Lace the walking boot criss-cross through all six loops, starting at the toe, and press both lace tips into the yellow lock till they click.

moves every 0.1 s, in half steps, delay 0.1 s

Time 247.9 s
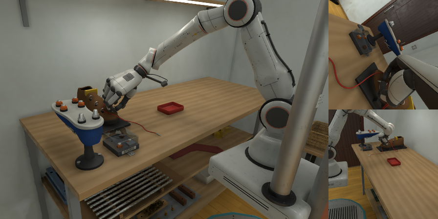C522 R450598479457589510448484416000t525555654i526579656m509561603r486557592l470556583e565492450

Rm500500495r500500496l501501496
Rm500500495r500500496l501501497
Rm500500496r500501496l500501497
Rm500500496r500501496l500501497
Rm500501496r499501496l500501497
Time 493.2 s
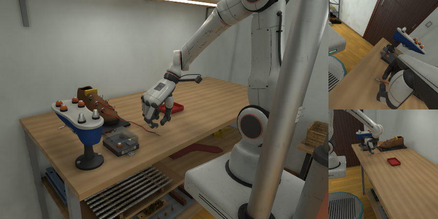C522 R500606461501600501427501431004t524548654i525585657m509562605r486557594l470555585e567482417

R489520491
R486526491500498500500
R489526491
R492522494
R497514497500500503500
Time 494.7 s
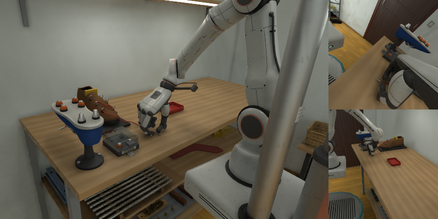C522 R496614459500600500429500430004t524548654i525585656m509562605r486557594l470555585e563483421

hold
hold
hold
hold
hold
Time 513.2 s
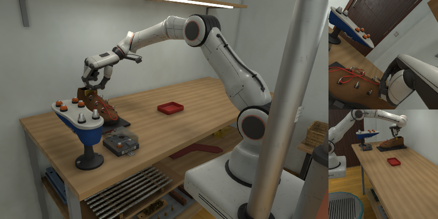C522 R423581495467594492429470437000t524556655i527573657m510564592r486560582l470559574e533509450

hold
hold
hold
hold
hold
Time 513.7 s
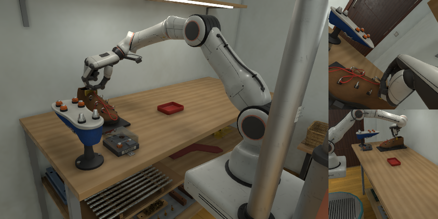C522 R423581495467594492429470437000t524556655i527573657m510564592r486560582l470559574e533509450

hold
hold
hold
hold
hold
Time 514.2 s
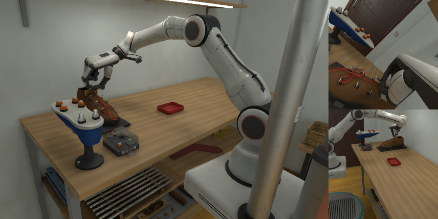C522 R423581495467594492429470437000t524556655i527573657m510564592r486560582l470559574e533509450

hold
hold
hold
hold
hold
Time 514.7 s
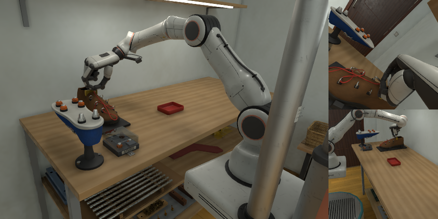C522 R423581495467594492429470437000t524556655i527573657m510564592r486560582l470559574e533509450

hold
hold
hold
hold
hold
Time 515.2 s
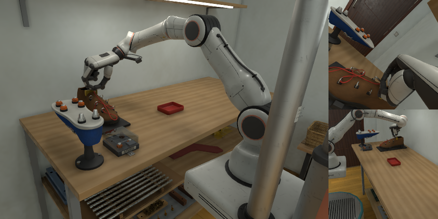C522 R423581495467594492429470437000t524556655i527573657m510564592r486560582l470559574e533509450

hold
hold
hold
hold
hold
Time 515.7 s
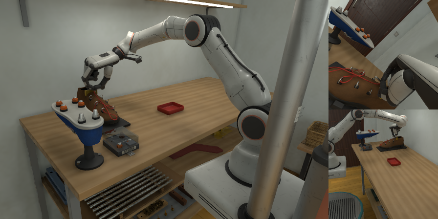C522 R423581495467594492429470437000t524556655i527573657m510564592r486560582l470559574e533509450

hold
hold
hold
hold
hold
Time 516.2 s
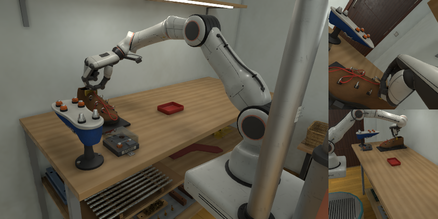C522 R423581495467594492429470437000t524556655i527573657m510564592r486560582l470559574e533509450

hold
hold
hold
hold
hold
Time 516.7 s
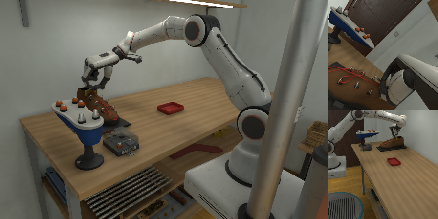C522 R423581495467594492429470437000t524556655i527573657m510564592r486560582l470559574e533509450

hold
hold
hold
hold
hold
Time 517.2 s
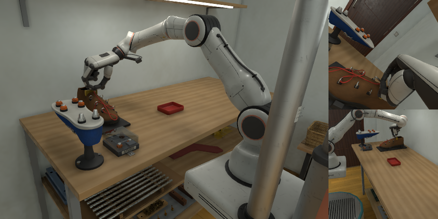C522 R423581495467594492429470437000t524556655i527573657m510564592r486560582l470559574e533509450

hold
hold
hold
hold
hold
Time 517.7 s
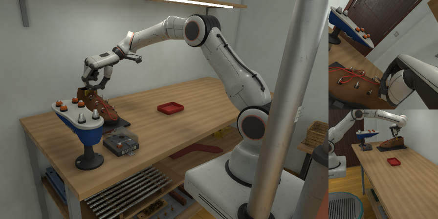C522 R423581495467594492429470437000t524556655i527573657m510564592r486560582l470559574e533509450

hold
hold
hold
hold
hold
